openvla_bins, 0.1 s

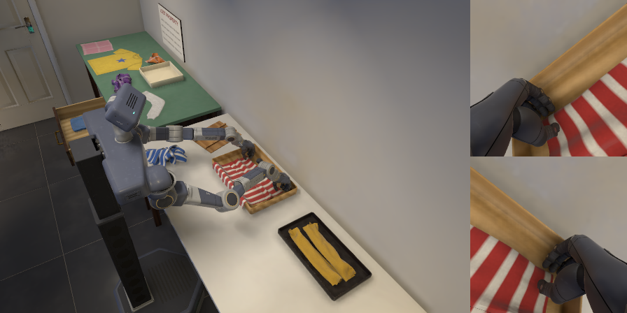R 241 171 1823, -1 75 66, 86 -33 38, 20, tips 15 29 124, 21 64 125, 4 64 125, -12 64 122, -27 67 109. L 77 4 2010, 0 75 66, -86 33 -38, 19, tips 15 -30 124, 21 -64 125, 4 -64 125, -12 -65 122, -28 -67 109. Base. Camera 2159, 0 -75 -66

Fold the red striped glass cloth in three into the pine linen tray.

128 129 129 129 128 128 55 128 128 128 128 128 128 128 128 128 128 128 128 128 128 128 128 129 129 128 128 128 52 128 128 128 128 128 128 128 128 128 128 128 128 128 128 128 128 128 128
